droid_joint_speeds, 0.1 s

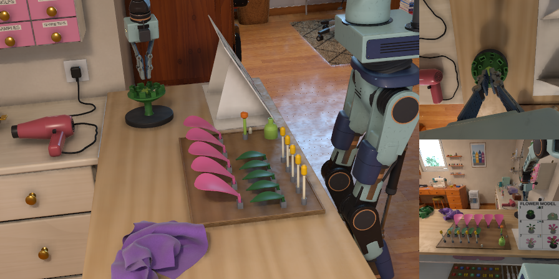R joints -6 69 -24 46 14 64 69, 720 -89 942, 4 -17 -98, -98 -22 0, 6. Torso joints 439. Base. Camera 650 1708 1527, -6 -90 -42, -99 10 -7

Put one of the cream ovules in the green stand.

[0.00, 0.00, 0.00, 0.00, 0.00, 0.00, 0.00, 0.94, 0.000, 0.000, 0.000, 0.00]
